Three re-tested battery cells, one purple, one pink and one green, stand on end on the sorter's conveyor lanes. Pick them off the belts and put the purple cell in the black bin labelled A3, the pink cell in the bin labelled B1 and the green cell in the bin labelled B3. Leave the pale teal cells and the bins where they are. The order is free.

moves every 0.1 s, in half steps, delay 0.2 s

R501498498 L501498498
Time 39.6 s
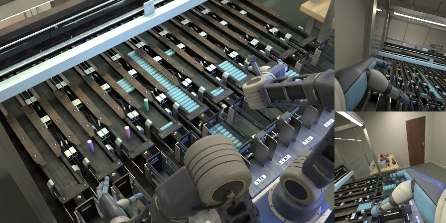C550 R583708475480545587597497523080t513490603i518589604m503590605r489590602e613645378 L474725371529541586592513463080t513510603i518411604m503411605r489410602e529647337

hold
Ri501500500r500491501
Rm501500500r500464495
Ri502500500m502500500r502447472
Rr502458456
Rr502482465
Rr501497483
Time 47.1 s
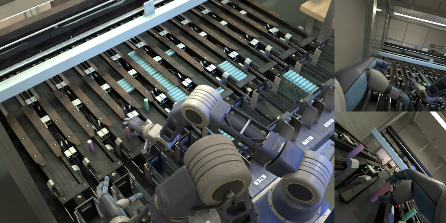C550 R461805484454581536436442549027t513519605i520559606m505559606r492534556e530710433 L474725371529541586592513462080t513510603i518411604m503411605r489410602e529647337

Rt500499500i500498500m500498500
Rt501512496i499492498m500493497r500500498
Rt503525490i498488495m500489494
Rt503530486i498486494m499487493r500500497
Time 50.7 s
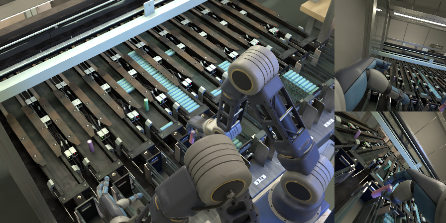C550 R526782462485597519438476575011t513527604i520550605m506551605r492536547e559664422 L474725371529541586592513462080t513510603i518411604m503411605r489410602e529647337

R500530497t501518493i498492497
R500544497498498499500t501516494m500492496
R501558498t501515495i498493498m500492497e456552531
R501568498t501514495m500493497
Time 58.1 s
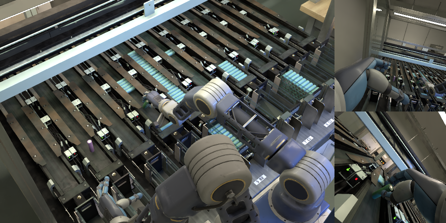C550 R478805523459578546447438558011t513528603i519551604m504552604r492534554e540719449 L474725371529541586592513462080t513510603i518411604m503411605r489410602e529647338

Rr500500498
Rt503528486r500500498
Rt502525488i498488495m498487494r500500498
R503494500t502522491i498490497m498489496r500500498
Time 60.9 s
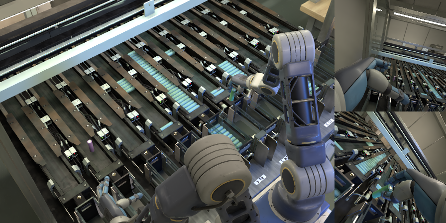C550 R574777513485597518438477575012t512526604i520550605m506552605r492536547e595668447 L474725371529541586592513462080t513510603i518411604m503411605r489410602e529647337

R534520494t501506498i499498499
R514514499498500499500t500505498
R503510500t500507498r500500501
R501506498t501512497i499496499m500495498
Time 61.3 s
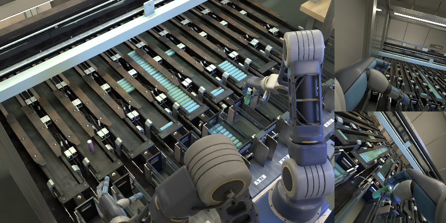C550 R585781512488598514437481575012t513526604i520550605m505551605r492536547e598670450 L474725371529541586592513462080t513510603i518411604m503411605r489410602e529647337

R501502498t501517494i499493498m500492497
Rt501518493i499492497r500500499
Rt501516494
Rt501514495i499493497
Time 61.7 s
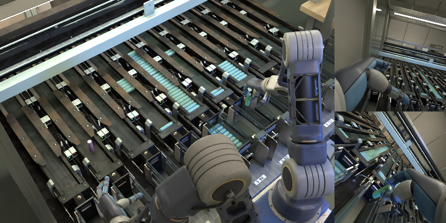C550 R586783512488598514437482576011t513527604i520550605m505551605r492536548e598671450 L474725371529541586592513462080t513510603i518411604m503411605r489410602e529647337

Ri498494498
Rt501513496
R501506498m500493497
R501520498502500501500i499494498
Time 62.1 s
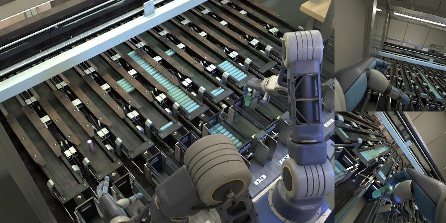C550 R586783512488598514437482576011t513527604i520550605m505551605r492536547e598671450 L474725371529541586592513462080t513510603i518411604m503411605r489410602e529647337

R501536498t500513496
R501552498502500501500
R501564498e490554541
R501570498502500501500t500512496e487562544
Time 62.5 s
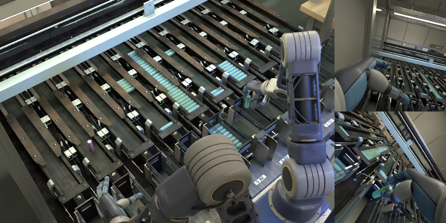C550 R585789512488598515437481575011t513527604i520550605m505551605r492536547e598677456 L474725371529541586592513462080t513510603i518411604m503411605r489410602e529647337

R501574498i499495498
R501576498
R501572498
R501562498t501514496
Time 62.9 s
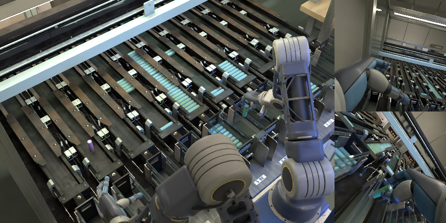C550 R586805512487598515437480575011t513527604i520550605m505551605r492536547e596691465 L474725371529541586592513462080t513510603i518411604m503411605r489410602e529647337

R503548497t501514495i499494498
R501530498t501515495m500492496
R500514497t500507498i499497499m500496498
Rt500499500i499500500m500500501
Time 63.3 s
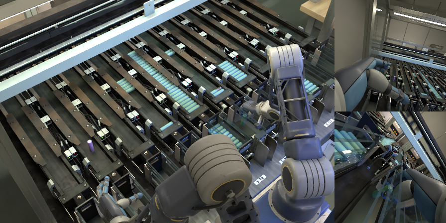C550 R586818512487598515437480575011t513527604i520550605m505551605r492536547e596701470 L474725371529541586592513462080t513510603i518411604m503411605r489410602e529647337

Rt500498500i500502500m500502500
Rt500496500i500504500m500504500
Rt500493500i500508500m500507499r500499502
Ri500508500m500507500r500499504
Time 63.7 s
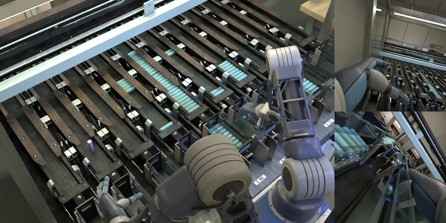C550 R585819512487598515437480575016t513524604i520552605m505554605r492536547e596701470 L474725371529541586592513462080t513510603i518411604m503411605r489410602e529647337

Rt500497500i500505500m500504500r500499504
Rr500499505
Rr500499504
Rr500500503
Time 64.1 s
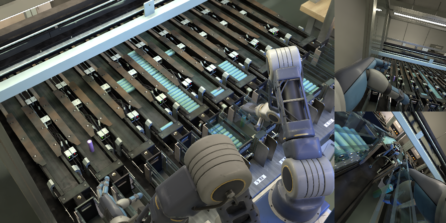C550 R586819512487598515437480575028t512519604i520559605m505560605r492534551e596701470 L474725371529541586592513462080t513510603i518411604m503411605r489410602e529647337

Rr500500502
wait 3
Li501500500r500507501
Lm501500500r500532497
Li502500500m502500500r501553476
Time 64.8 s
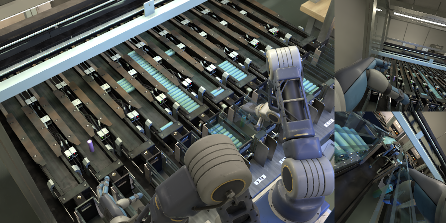C550 R586819512487598515437480575028t512519604i520559605m505560605r492534555e596701470 L474725371529541586592513462080t513510603i518411604m503411605r489410602e529647337

Lr502545460
Lr501522459
hold
Lr501500492
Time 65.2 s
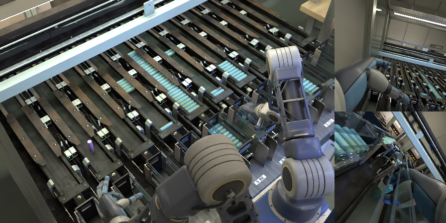C550 R586819512487598515437480575028t512519604i520559605m505560605r492534555e596701470 L474725371529541586592513462080t513510603i520411604m505411605r491466572e529647337

Lr500500497
R501490498t500497500i500503500m500503500 L496502505497502497500t500489501i500514501m500512500
R501474498 L487506515491504495500t500488501
R501450498 L479514532482506490500t500486501i500512500m500512500
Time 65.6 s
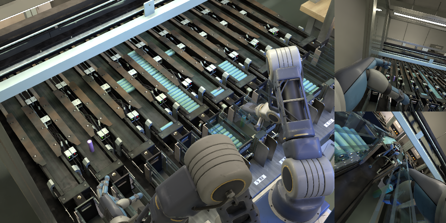C550 R586819512487598515437480575028t512519604i520559605m505560605r492534555e596701470 L474725371529542586592513462080t513510603i520412605m505411605r491467556e528647338

R501424498 L472520547476508485500t500496500i500499500m500501500
R500408500 L468524557472508484500t500489500i500505500m500506499r500499499
R501404498 L470528564469506487500t500496500i500504500m500505500r500499500
R499402502503502503500t500488500i500512500m500512500e501428449 L474532569466504490500t500497500i500504500
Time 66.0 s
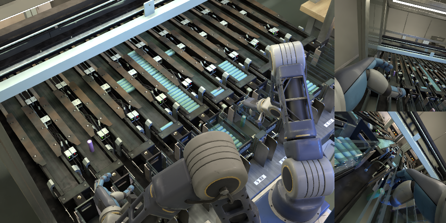C550 R586806512487598515437480575034t512516604i520562605m505563605r492534555e596687463 L468729380538551577590499456060t513497605i520424606m505423605r491467555e526648341

R492402509508504506500t500487500i500513500m500513500 L475536570467502493500t500493500i500503500m500504500
R486408517515508510500 L477538572466500497500t501480497i499508499m500509498r500500498
R481416523521512515500i500504500 L480540574466498500500t500496500i500503500m500503500r500501500
R475426526524514518500 L481542573466496506500t500508500i500497500m500498501
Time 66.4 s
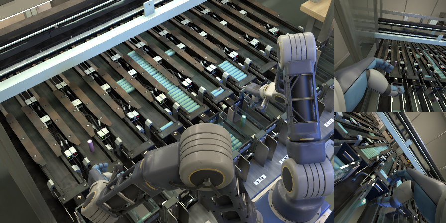C550 R584785514485597520440475576055t512506604i520573605m505574605r492534555e597673452 L462737395545565561588481456045t513488605i520430606m505430605r491466555e522649348

R473436529527514517500 L480544571467494512500
R474446528527514517500 L480544571470494517500
R476452529527514517500 L479542569472496521500
R481462523521510515500 L477540565477496525500
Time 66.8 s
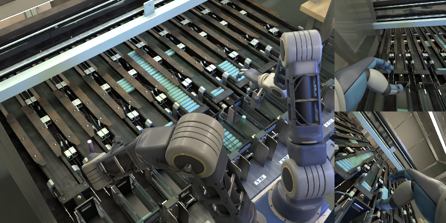C550 R578769521476588540452453575060t512503604i520575605m505576605r492534555e595669448 L457748411539581544590476465048t513490605i520430605m505430606r491467555e518652357

R488476514514506509500 L475536565481496529500
R494486508507504504500 L474534562484498531500
R496490502503502503500 L474532559487500534500
R497494500503502503500 L471530557490502534500
